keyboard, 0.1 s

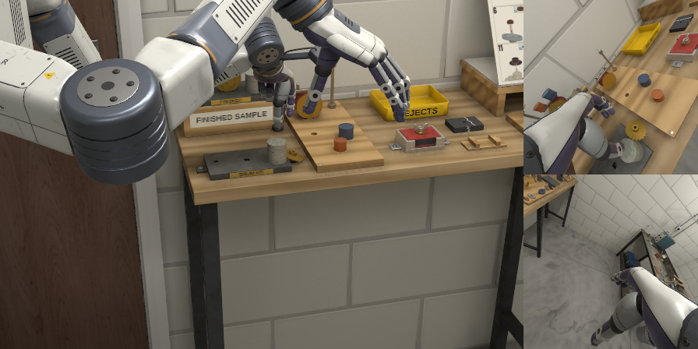R 116 415 996, 0 100 0, 100 0 -9, 96, tips 15 -12 123, 21 106 124, 4 106 125, -13 107 122, -28 104 102. L 31 660 1534, 0 100 0, -23 0 -97, 54, tips 15 -12 124, 24 -81 125, 7 -82 125, -10 -40 60, -22 -40 54. Base. Camera 757, -1 46 89, 100 2 0

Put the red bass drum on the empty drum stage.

L> d7 r4 w22 q3 x1 little 0 0 2
